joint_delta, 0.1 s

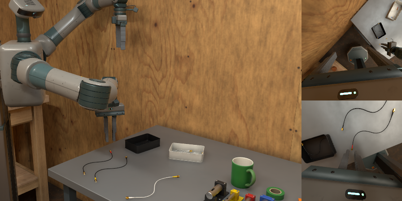R joints 82 58 -95 136 78 -85 -13, 423 -263 68, 0 0 -100, -100 -4 0, 21. L joints 132 24 -101 92 -52 96 -114, 539 84 463, 0 0 -100, 0 -100 0, 128. Torso joints 708. Camera 225 -1673 625, 26 93 -25, 96 -26 1

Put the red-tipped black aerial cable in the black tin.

R490500495497487506499500
